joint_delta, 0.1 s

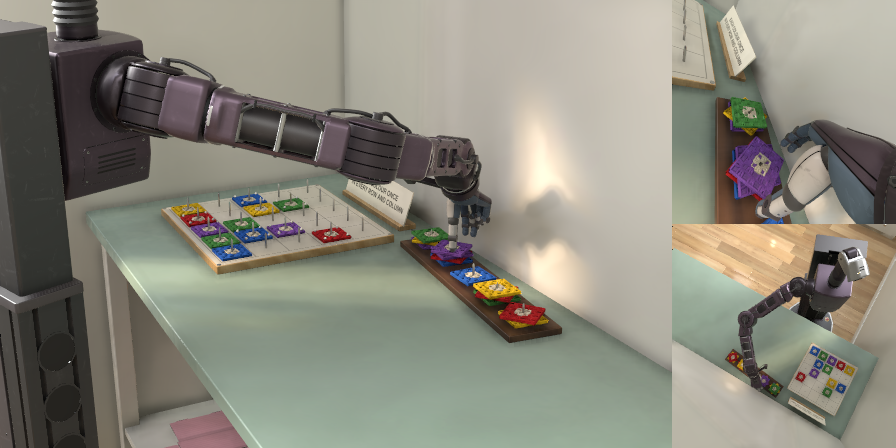R joints 70 55 -86 73 83 -38 0, 594 -304 61, 0 1 -100, 95 31 0, 69, tips 12 -2 104, 20 80 105, 5 81 106, -8 34 56, -18 33 50. Torso joints 669. Base. Camera -774 -1384 717, 66 67 -34, 71 -70 -1

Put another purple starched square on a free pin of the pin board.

R496497500495501504497501t500500500i500500500r500500500l500500500 B500500500
